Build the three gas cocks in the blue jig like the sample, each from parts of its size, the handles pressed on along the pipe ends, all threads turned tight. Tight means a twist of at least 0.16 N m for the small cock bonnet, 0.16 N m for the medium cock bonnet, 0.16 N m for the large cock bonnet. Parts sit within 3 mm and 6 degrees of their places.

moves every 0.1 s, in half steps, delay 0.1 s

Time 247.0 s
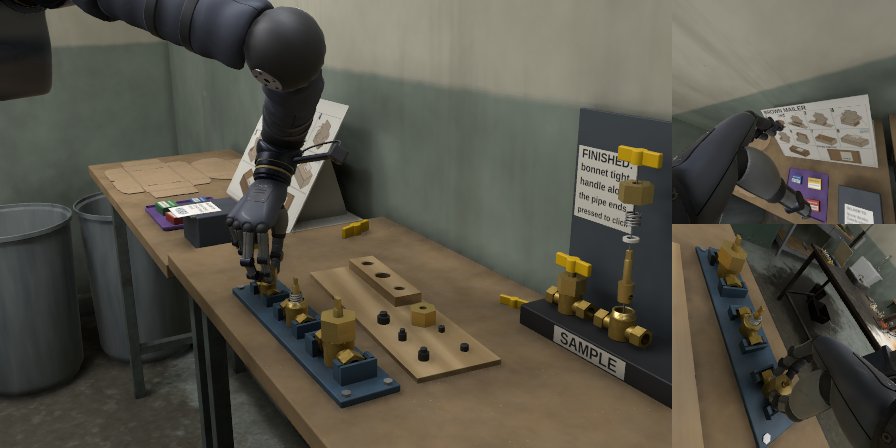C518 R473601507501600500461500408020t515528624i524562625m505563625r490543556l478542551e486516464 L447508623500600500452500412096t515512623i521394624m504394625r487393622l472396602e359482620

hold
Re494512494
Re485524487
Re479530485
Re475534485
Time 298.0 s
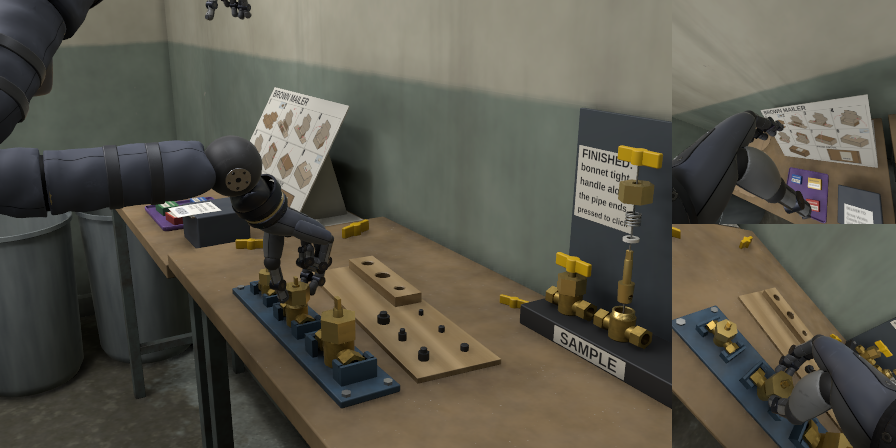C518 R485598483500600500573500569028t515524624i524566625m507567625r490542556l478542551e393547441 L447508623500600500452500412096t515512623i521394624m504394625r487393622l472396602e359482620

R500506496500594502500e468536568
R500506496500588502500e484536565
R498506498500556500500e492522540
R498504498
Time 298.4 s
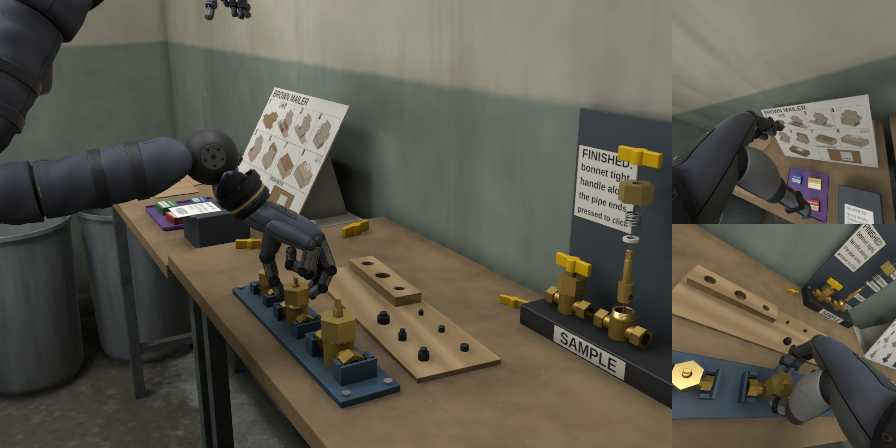C518 R485598483500600501600500507028t514524624i524566625m507568625r490542556l478542551e385554455 L447508623500600500452500412096t515512623i521394624m504394625r487393622l472396602e359482620

hold
R498506498498502502500
hold
hold
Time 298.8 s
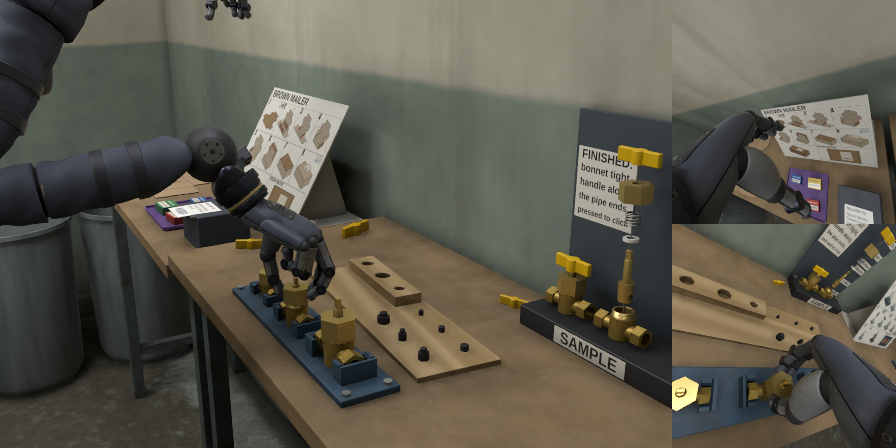C518 R485598483500600500600500491028t515524624i524566625m507568625r490542556l478542551e385556457 L447508623500600500452500412096t515512623i521394624m504394625r487393622l472396602e359482620

Rt503516497i499490498m499493498r500501500
Rt501506499i500497499m500498499
Rt500499500i500501500m500501500r500499500
Rt500498500i500502500m500502500r500499500
Rt500497500i500503500m500503500
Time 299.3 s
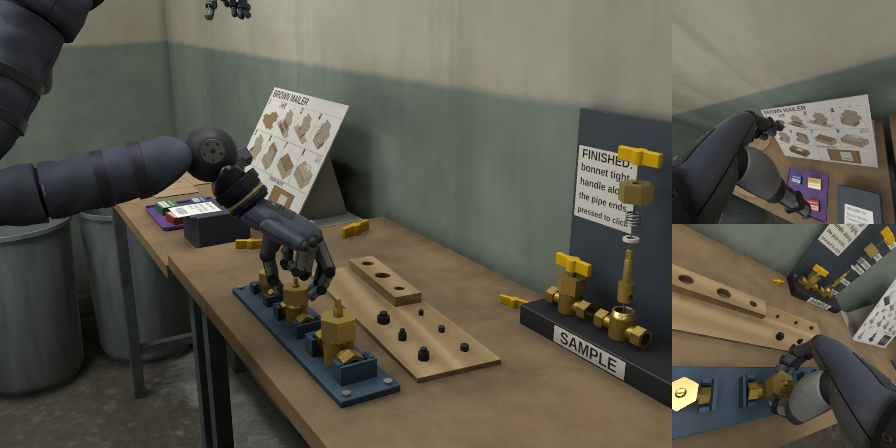C518 R485599483500600500600500490031t515522624i524568625m507569625r490542556l478542551e385556457 L447508623500600500452500412096t515512623i521394624m504394625r487393622l472396602e359482620

Rt500496500i500504500m500504500
Ri500506500m500504500r500500503l500498503
Rt500498500i500504500r500499503l500499503
Rr500499507l501498506
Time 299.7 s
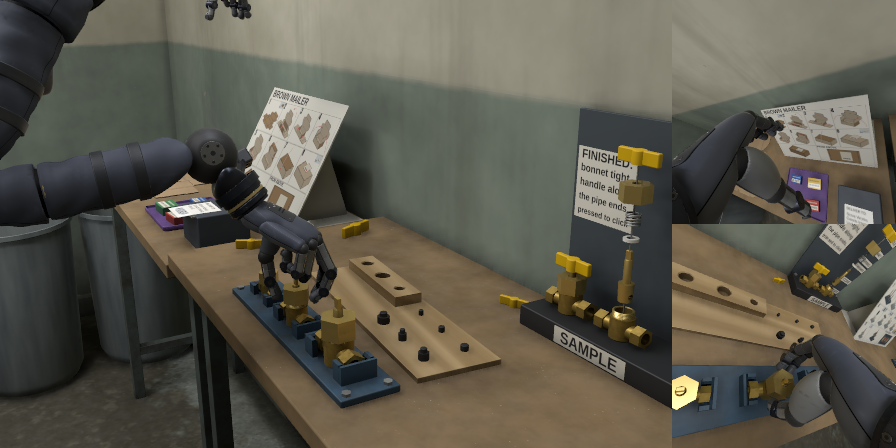C518 R485599482500600500600500490040t514519624i524574626m507574625r490542558l478541552e385556457 L447508623500600500452500412096t515512623i521394624m504394625r487393622l472396602e359482620

Rl501499503
R500498500500494500500t501500500e503490480
R502498500500462500500r500500502l500500502e523446407
R500500500500428500500r500500502
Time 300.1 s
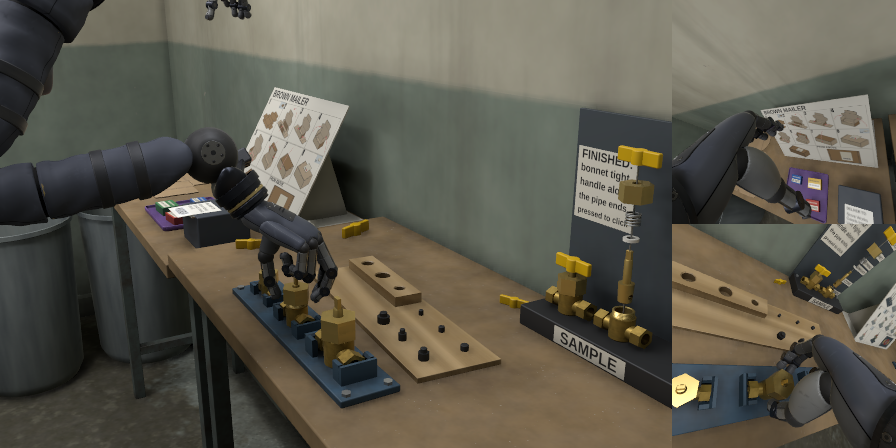C518 R485599483500600500600500495041t515518624i524575625m507574625r490541563l479540556e385555455 L447508623500600500452500412096t515512623i521394624m504394625r487393622l472396602e359482620

R498500496502410500500
R498498498502402500500r500500502l500500502e598362362
R498498500502408502500e603380402
R500498500500422502500e574434454
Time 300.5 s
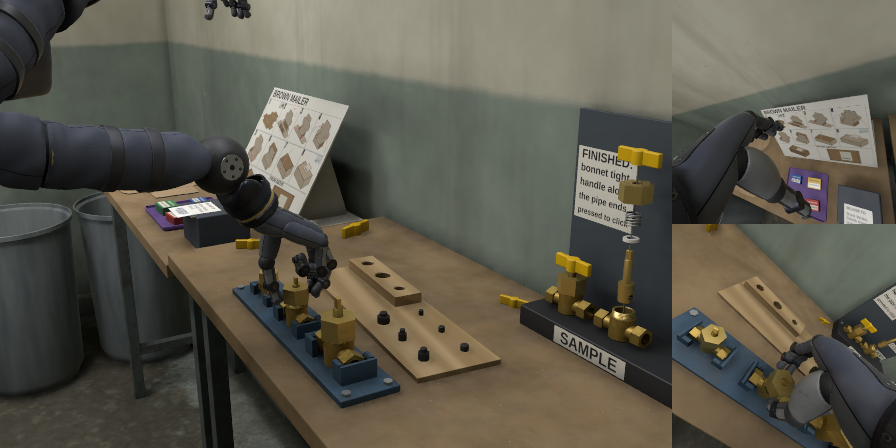C518 R484599482500600499586500552041t515518624i524575625m507574625r490541565l478540558e401531426 L447508623500600500452500412096t515512623i521394624m504394625r487393622l472396602e359482620

R502498502502430500500l501499500e549474483
R500498502502426500500e544500498
R500496500500418498500e537532514
R500496500502410498500e536562532
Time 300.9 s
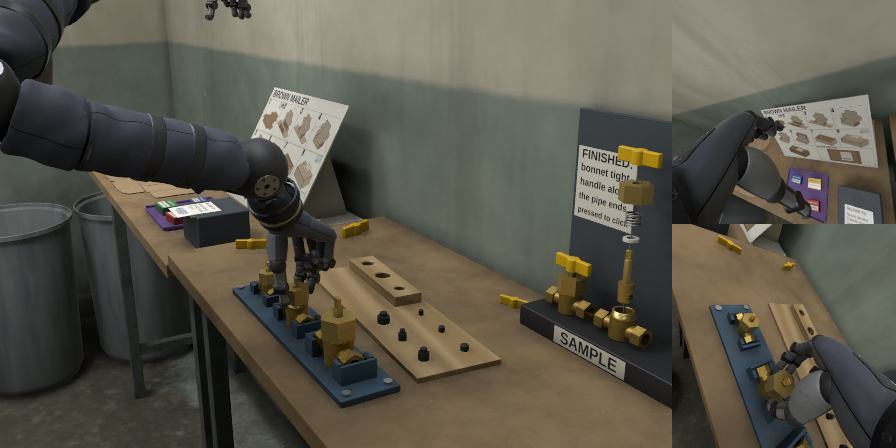C518 R484599482500600499537501593041t515518624i524575625m507574625r490541566l479539559e414523420 L447508623500600500452500412096t515512623i521394624m504394625r487393622l472396602e359482620

R500500500502402500500e546574543
R500500502500398502500e570556540
R502500502498398500500
R502500500498398500500
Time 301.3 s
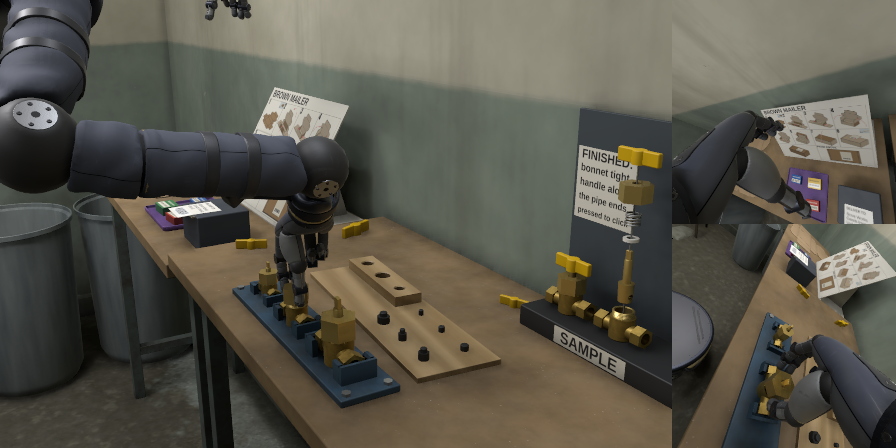C518 R484598483500600500465500594041t515518624i524575625m507574625r490541566l479539559e424536428 L447508623500600500452500412096t515512623i521394624m504394625r487393622l472396602e359482620

R500500498498398500500
R500500498500398500500
R500500500500398500500
R500498502498398500500e589454521
